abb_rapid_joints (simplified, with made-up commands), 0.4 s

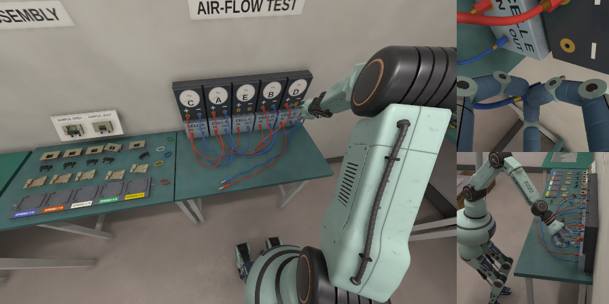R joints 27 31 97 106 7 -75, 613 -303 166, 67 -26 -70, 36 -71 61, 5, tips 0 -13 134, 2 1 127, -14 6 135. Torso joints 254. Base. Head -10 54. Camera 46 197 693, 58 -10 -81, -17 -98 0
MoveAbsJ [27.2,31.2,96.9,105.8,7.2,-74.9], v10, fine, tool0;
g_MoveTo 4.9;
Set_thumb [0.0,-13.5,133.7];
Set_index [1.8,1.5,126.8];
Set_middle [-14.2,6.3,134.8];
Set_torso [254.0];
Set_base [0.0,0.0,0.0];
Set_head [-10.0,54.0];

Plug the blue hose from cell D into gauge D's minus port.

MoveAbsJ [26.7,33.0,94.4,108.1,7.6,-77.6], v40, fine, tool0;
g_MoveTo 0.0;
Set_thumb [0.0,-5.4,127.7];
Set_index [5.2,2.6,131.0];
Set_middle [-2.1,-1.4,124.5];
Set_base [0.1,0.0,0.0];
Set_head [-10.1,53.9];
